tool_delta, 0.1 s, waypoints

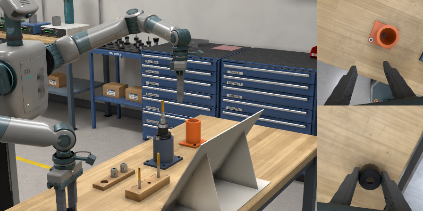R -284 773 1450, 0 100 0, -36 0 -93, 47. L 87 603 2190, 0 100 0, -10 0 -99, 58. Camera 792, 0 28 96, 100 1 0

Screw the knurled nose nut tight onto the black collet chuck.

R510443440500500500490 L500500500500500501500
